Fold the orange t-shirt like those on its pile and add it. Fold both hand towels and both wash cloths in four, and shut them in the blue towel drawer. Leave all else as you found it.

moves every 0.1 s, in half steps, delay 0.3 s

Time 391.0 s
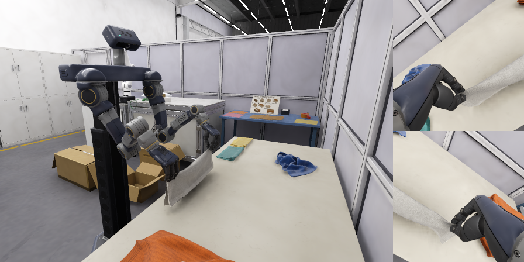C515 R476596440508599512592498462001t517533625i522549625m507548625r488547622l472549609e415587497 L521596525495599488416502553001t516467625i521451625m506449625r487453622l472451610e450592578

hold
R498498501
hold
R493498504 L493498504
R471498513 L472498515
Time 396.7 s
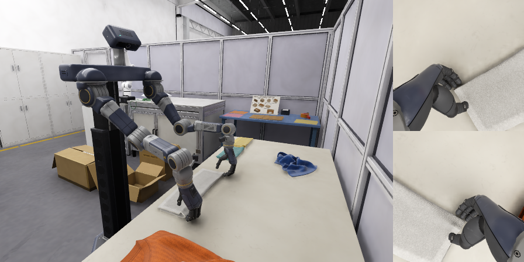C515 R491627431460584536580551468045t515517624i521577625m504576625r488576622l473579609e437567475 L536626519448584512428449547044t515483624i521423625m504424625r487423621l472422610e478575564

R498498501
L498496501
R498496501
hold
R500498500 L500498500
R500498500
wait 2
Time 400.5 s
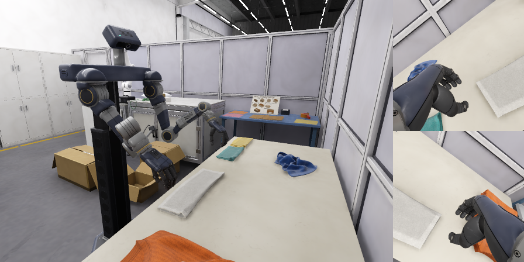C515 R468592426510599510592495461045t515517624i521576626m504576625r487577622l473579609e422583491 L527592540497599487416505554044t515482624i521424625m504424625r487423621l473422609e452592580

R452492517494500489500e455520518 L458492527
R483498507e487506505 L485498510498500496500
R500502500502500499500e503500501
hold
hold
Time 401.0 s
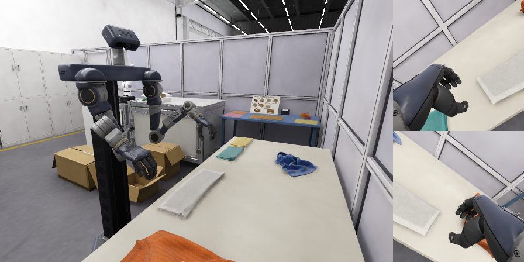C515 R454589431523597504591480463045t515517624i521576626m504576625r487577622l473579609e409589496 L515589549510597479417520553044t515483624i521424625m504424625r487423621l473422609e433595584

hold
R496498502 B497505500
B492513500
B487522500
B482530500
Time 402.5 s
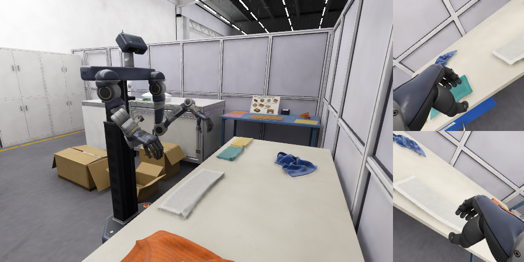C515 R452589487523597504591480463045t515517624i521576626m504576625r487577622l473579609e406589553 L513589606510597479417519553044t515483624i521424625m504424625r487423621l473422609e431595641

B474543500
B479536500
B483528500
B488520500
B493511500
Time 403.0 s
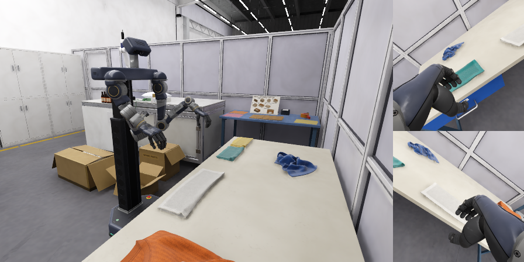C515 R450589515523597504591480463045t515517624i521576626m504576625r487577622l473579609e405589578 L512589633510597479417520553044t515483624i521424625m504424625r487423621l473422609e430595666

hold
hold
B500501500
B499502500
B498503500
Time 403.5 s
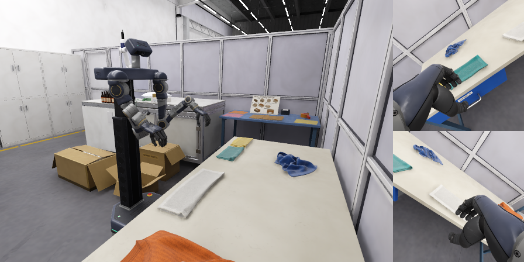C515 R450590523523597504591480463045t515517624i521576626m504576625r487577622l473579609e405589589 L511589641510597479417520553044t515483624i521424625m504424625r487423621l473422609e429595677

B497504500
B497505500
B497506500
B497506500
B496506500
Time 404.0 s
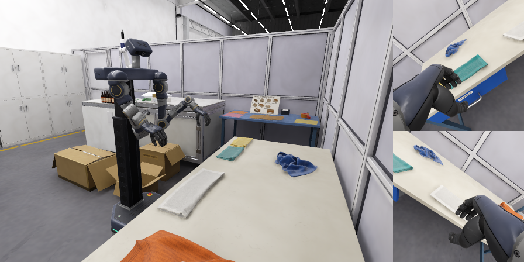C515 R450589525523597504591480463045t515517624i521576626m504576625r487577622l473579609e405589591 L511589643510597479417520553044t515483624i521424625m504424625r487423621l473422609e429595679

B496507500
B495508500
B495508500
B495508500
B495508500
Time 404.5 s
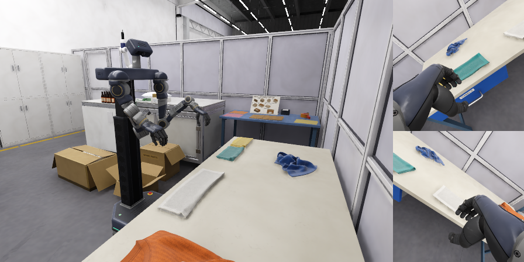C515 R450589529523597504591480463045t515517624i521576626m504576625r487577622l473579609e404589595 L511589647510597480417520553044t515483624i521424625m504424625r487423621l473422609e429595683

B495509500
B495509500
B494509500
B494509500
B494509500
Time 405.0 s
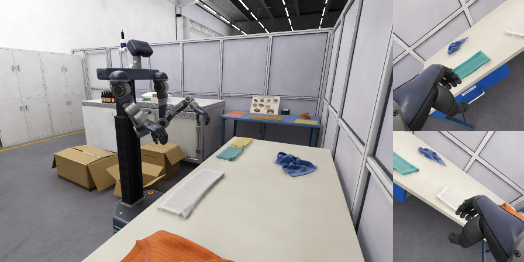C515 R449589535523597504591480463045t515517624i521576626m504576625r487577622l473579609e404589601 L511589653510597480417519553044t515483624i521424625m504424625r487423621l473422609e429595688

B495509500
B495509500
B495509500
B495509500
B495508500
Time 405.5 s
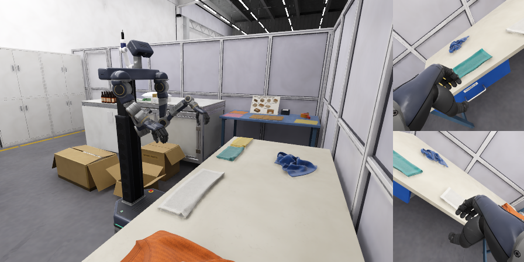C515 R449589541523597504591480463045t515517624i521576626m504576625r487577622l473579609e404589606 L511589659510597480417520553044t515483624i521424625m504424625r487423621l473422609e428595694

B495507500
B496507500
B496507500
B496506500
B497505500
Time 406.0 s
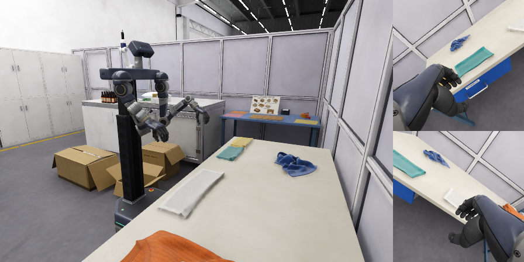C515 R449589546523597504591480463045t515517624i521576626m504576625r487577622l473579609e404589611 L510589664510597479417520553044t515483624i521424625m504424625r487423621l473422609e428595699

B498504500
B498504500
B498503500
hold
B499501500
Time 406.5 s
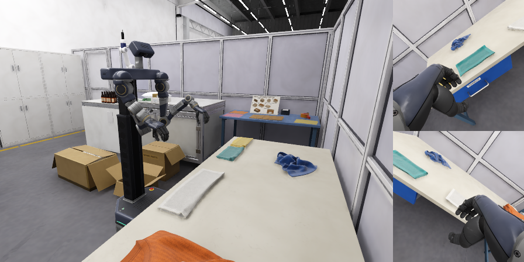C515 R449589549523597504591480463045t515517624i521576626m504576625r487577622l473579609e404589615 L510589667510597480417520553044t515483624i521424625m504424625r487423621l473422609e428595702

hold
hold
hold
hold
hold
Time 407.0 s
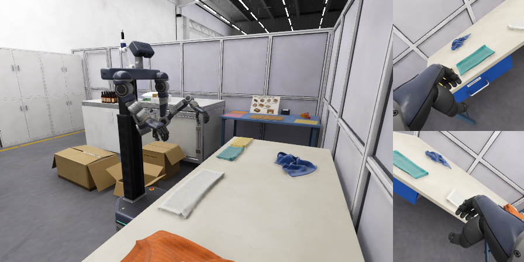C515 R449589550523597504591480463045t515517624i521576626m504576625r487577622l473579609e403589615 L510589668510597480417520553044t515483624i521424625m504424625r487423621l473422609e428595703

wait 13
R498502501 L498500501
R498510501e500510500 L498510501e502510499
R498522501e502524499 L498522501e502524499
R498534501e502536499 L498534501e502536499
R498544501e496542502 L498544501e496540502
R498552501e490546503 L498552501e492542502
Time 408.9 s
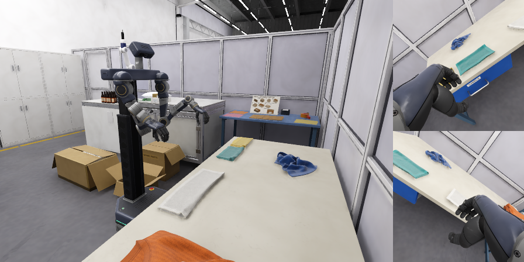C515 R449592550523597504591480463045t515517624i521576626m504576625r487577622l473579609e403592615 L510592668510597480417519553044t515483624i521424625m504424625r487423621l473422609e428597703

R498546501e494544501 L498546501e496542500
R498540501e502540499 L497540499e500540500
R498536501e504538500 L498538501e502540499
R498538501e502540499 L499538503e502540499
R498538501e502540499 L498538501e503540501
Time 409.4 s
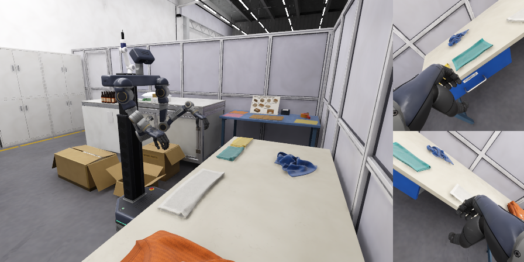C515 R449605550523597504591480463045t515517624i521576626m504576625r487577622l473579609e402604616 L510605668510597479417520553044t515483624i521424625m504424625r487423621l473422609e426609703

R498540501e500540500 L498540501e501540502
R498538501e502540499 L498538501e502540499
R498540501e502540499 L498538501e502540499
R498540501e502540499 L498538501e502540499
R498538501e504540498 L498538501e503540501
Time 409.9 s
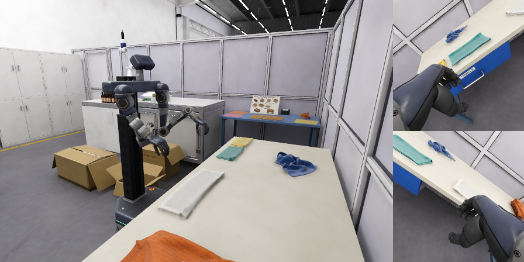C515 R449616550523597504591480463045t515517624i521576626m504576625r487577622l473579609e402615616 L510616668510597479417519553044t515483624i521424625m504424625r487423621l473422609e426620703

R498528501e513536495 L497528499e511540499
R498514501e513524495 L498514501e512528498
hold
hold
hold
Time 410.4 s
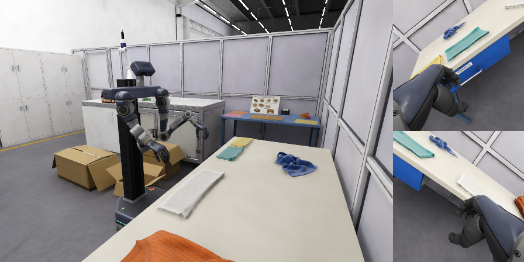C515 R449624550523597504591480463045t515517624i521576626m504576625r487577622l473579609e404624615 L510624668510597480417520553044t515483624i521424625m504424625r487423621l473422609e428630703

hold
hold
E506500
E525500
E553499
E584498
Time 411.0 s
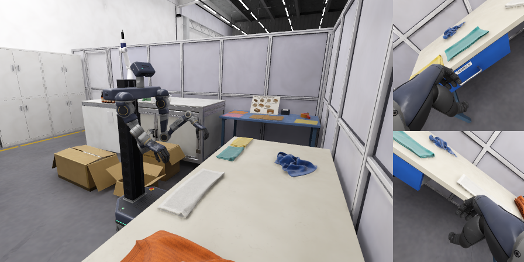C515 R449624550523597504591480463045t515517624i521576626m504576625r487577622l473579609e403624615 L510624668510597480417520553044t515483624i521424625m504424625r487423621l473422609e428630703

E613497
E636497
E651497
E658496
E655496
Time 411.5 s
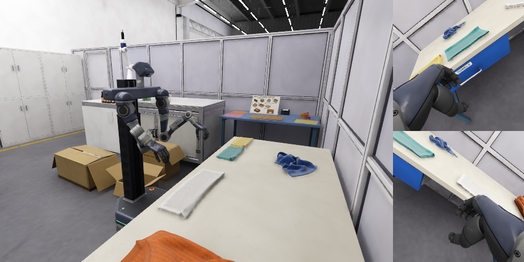C515 R449624550523597504591480463045t515517624i521576626m504576625r487577622l473579609e403624615 L510624668510597480417520553044t515483624i521424625m504424625r487423621l473422609e428630703

E644496
E624497
E597498
E564499
hold
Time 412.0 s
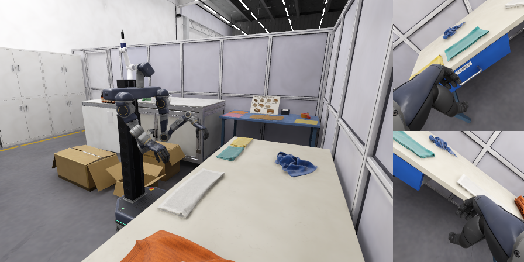C515 R449624550523597504591480463045t515517624i521576626m504576625r487577622l473579609e403624615 L510624668510597480417520553044t515483624i521424625m504424625r487423621l473422609e428630703

hold
hold
hold
hold
hold
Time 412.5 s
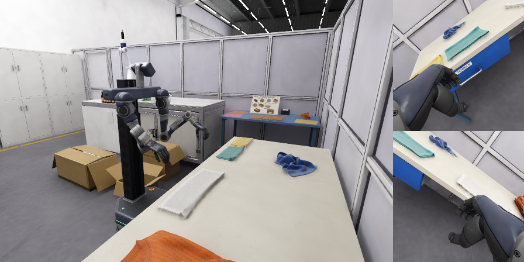C515 R449624550523597504591480463045t515517624i521576626m504576625r487577622l473579609e403624615 L510624668510597480417520553044t515483624i521424625m504424625r487423621l473422609e428630703

hold
E493500
E473500
E443500
E411500
E382500
E362500
E352500
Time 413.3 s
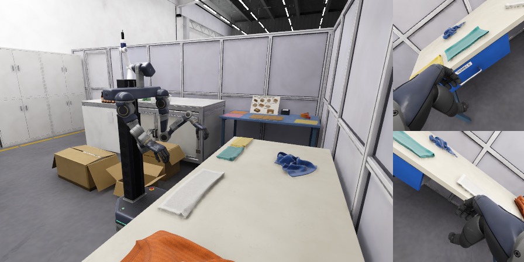C515 R449624550523597504591480463045t515517624i521576626m504576625r487577622l473579609e403624615 L510624668510597480417520553044t515483624i521424625m504424625r487423621l473422609e428630703

E354500
E367500
E390500
E421500
hold
